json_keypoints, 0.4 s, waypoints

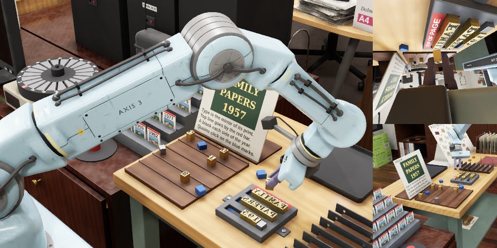R 583 -180 66, -25 52 -81, -89 -45 -1, 13. Base. Camera -194 -706 769, 60 61 -53, 71 -70 -1
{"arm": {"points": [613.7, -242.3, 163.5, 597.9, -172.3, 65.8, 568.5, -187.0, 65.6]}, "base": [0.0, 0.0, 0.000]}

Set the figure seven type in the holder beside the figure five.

{"arm": {"points": [592.9, -174.3, 157.4, 532.2, -137.1, 59.7, 522.5, -164.2, 59.7]}, "base": [0.1, 0.1, 0.000]}
